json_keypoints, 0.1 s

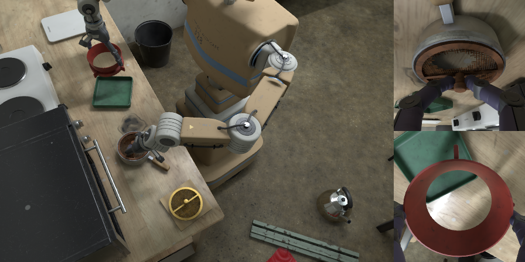R 443 -219 943, 0 0 -100, 42 -91 0, 124, tips 0 -74 146, 0 67 146. L 530 135 858, 15 -54 -83, 96 27 -1, 11, tips 0 15 147, 0 -13 147. Base. Camera 679 641 1823, -33 -38 -87, -81 59 5
{"right": {"points": [443.1, -218.3, 1062.6, 412.8, -153.0, 942.5, 473.0, -284.1, 942.7], "thumb": [0.0, -74.1, 145.7], "index": [0.0, 66.7, 146.2]}, "left": {"points": [512.5, 200.0, 956.9, 545.2, 139.1, 857.5, 515.2, 130.6, 857.8], "thumb": [0.0, 14.8, 146.6], "index": [0.0, -12.9, 146.7]}, "base": [0.0, 0.0, 0.000]}

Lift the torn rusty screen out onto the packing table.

{"right": {"points": [443.0, -218.2, 1063.0, 415.9, -159.7, 942.9, 469.8, -277.2, 943.1], "thumb": [0.0, -38.0, 152.3], "index": [0.0, 14.5, 145.0]}, "left": {"points": [512.6, 199.5, 963.5, 540.1, 137.1, 864.2, 520.9, 131.7, 864.3], "thumb": [0.0, 13.3, 145.9], "index": [0.0, -8.9, 146.6]}, "base": [-0.1, -0.2, 0.000]}
